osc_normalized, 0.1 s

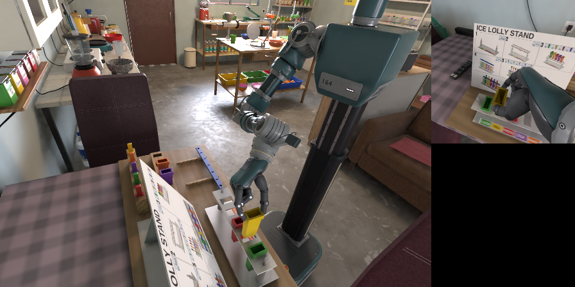R 534 103 208, 14 54 -83, 97 -25 0, 27, tips 15 18 124, 15 73 125, 6 45 63, -10 43 56, -22 42 50. Camera 851 315 673, -52 -62 -58, -79 61 6

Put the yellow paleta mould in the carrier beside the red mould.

[-0.001, 0.001, -0.036, 0.000, 0.000, 0.000, 0.76, 0.000, 0.000, 0.000, 0.000, 0.000, 0.000, 0.000, 0.000, 0.000, 0.000, 0.000, 0.000, 0.000, 0.000, 0.000]
